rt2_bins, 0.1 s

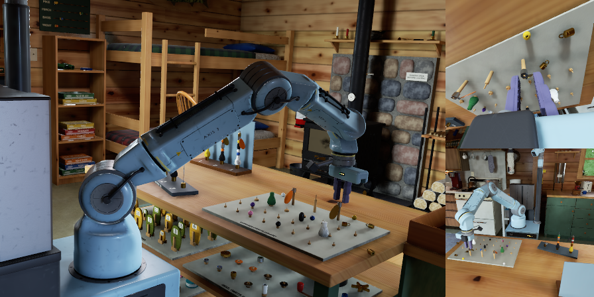R 660 -185 77, -1 0 -100, -17 -99 0, 21. Base. Camera -426 -871 432, 67 72 -19, 74 -67 6

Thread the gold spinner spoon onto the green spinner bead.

0 128 128 126 128 128 128 180 128 128 128
